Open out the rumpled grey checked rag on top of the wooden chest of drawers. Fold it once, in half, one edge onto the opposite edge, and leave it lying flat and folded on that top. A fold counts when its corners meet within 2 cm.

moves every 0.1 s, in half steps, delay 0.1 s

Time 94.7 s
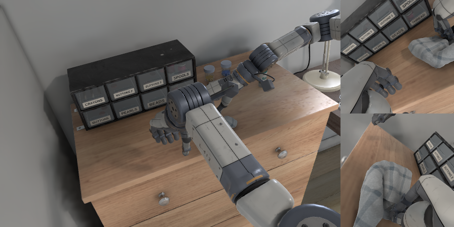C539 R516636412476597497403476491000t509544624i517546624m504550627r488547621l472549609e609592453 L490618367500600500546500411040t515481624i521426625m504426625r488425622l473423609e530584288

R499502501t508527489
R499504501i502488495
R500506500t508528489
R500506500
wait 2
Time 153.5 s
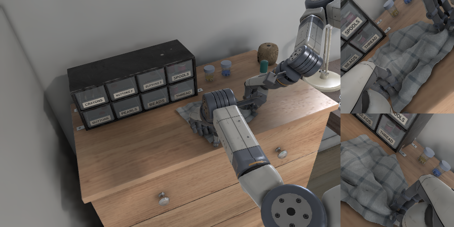C539 R547635415486599496442495581000t515544622i520555626m504550624r487548622l472550609e603579455 L512637390500600500520501402036t515480625i521429625m504429625r488430622l472427609e532595302

Lt500494499m500504500r500506500l501505500
Lt500494500i500504501m500504501r500506500l500505500
Li500504500m500504500r500506500l500505500
L500506497t500496500i500504500m500504500r500506500l500505500
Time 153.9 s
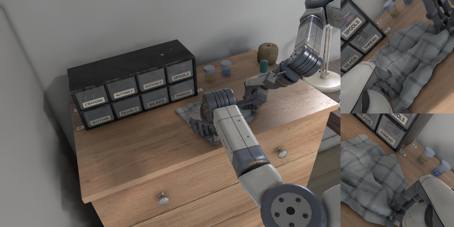C539 R547635415486599496442495581000t515544622i520555626m504550624r487548622l472550609e603579455 L512637391499600501520501402027t515475624i521433626m504434625r488437622l472433610e532595302

Lt500494500i500506500m500505500r500506500l500506500
Lm500505500r500506499l500506500
L499508499t500494500i500505500m500505500r500506499l500506500
Lt500493500i500506500m500505500r500506500l500506500
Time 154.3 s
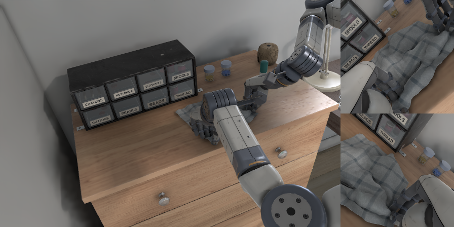C539 R547635415486599496442495581000t515544622i520555626m504550624r487548622l472550609e603579455 L512637391500600501520501402019t515472625i521438626m504439625r488444622l472440610e532595302

Lt500492499i500506500m500505500l500506500
Lt500491499i500506500m500505500r500505500l500506500
L500508500t500490499i500507500m500505500r500505500l500506500
Li500507499m500505500
